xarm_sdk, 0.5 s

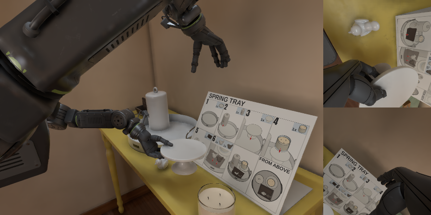R 568 -29 415, 0 0 -100, 100 0 0, 81, tips 13 -10 103, 18 89 104, 3 90 105, -11 90 102, -24 88 86. L 471 63 143, 50 -87 1, -3 -1 100, 6, tips 15 -31 104, 23 -50 105, 3 -50 105, -11 -47 102, -24 -47 92. Base. Camera 139 -510 517, 46 83 -32, 86 -51 -10
right.set_servo_cartesian([568.1, -29.4, 415.1, -179.9, 0.1, 90.0])
right.set_gripper_position(850)
right.move_thumb(12.5, -10.3, 103.3)
right.move_index(17.7, 89.0, 104.3)
right.move_middle(3.3, 89.6, 105.3)
right.move_ring(-10.5, 89.9, 102.2)
right.move_little(-23.7, 87.8, 85.8)
left.set_servo_cartesian([470.7, 62.6, 142.6, 89.4, -1.8, 30.0])
left.set_gripper_position(63)
left.move_thumb(15.0, -31.0, 104.2)
left.move_index(23.4, -49.5, 104.7)
left.move_middle(3.0, -49.6, 105.0)
left.move_ring(-10.8, -46.8, 102.3)
left.move_little(-23.6, -47.1, 92.2)
base.move(0.0, 0.0, 0.0)

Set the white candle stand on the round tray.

right.set_servo_cartesian([568.0, -29.3, 415.1, -179.9, 0.2, 90.0])
left.set_servo_cartesian([479.2, 79.7, 150.5, 89.2, -2.2, 32.0])
left.set_gripper_position(0)
left.move_thumb(16.3, -64.6, 84.0)
left.move_index(16.7, -31.0, 95.6)
left.move_middle(3.9, -37.7, 99.2)
left.move_ring(-9.6, -41.5, 100.5)
left.move_little(-23.4, -47.7, 92.1)
